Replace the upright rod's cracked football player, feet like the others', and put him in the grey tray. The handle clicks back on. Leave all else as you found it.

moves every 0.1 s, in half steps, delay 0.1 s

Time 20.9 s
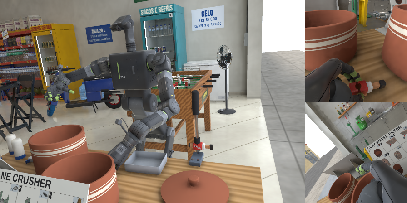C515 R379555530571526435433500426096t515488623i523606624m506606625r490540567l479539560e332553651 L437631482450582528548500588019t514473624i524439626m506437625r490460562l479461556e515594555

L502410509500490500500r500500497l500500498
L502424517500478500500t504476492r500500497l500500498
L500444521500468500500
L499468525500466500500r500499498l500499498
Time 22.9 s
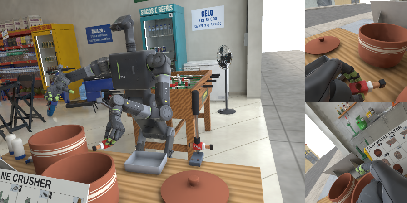C515 R379555530571526435433500426096t515488623i523606624m506606625r490540567l479539560e332553651 L435613503457582462434500575019t515473624i524439626m506438625r490458556l478458551e504606574

L497504524500464500500e455500513
L499514523500466500500
L499526523500470500500
L501536516500478500500
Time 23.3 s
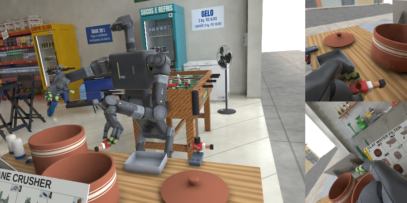C515 R379555530571526435433500426096t515488623i523606624m506606625r490540567l479539560e332553651 L435616507467582452418500557019t515473624i524439626m506438625r490458556l478458551e495607578

L501536507500488500500
L503524503
hold
hold
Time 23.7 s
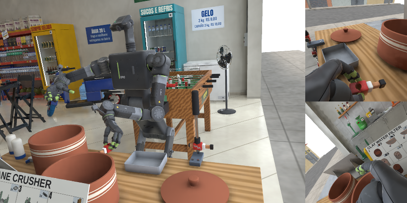C515 R379555530571526435433500426096t515488623i523606624m506606625r490540567l479539560e332553651 L435622508470582451415500552019t515473624i524439626m506438625r490458556l478458551e494608580

L503498500
hold
Lt505476493i498515495m499508497r500499499
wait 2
L503498500
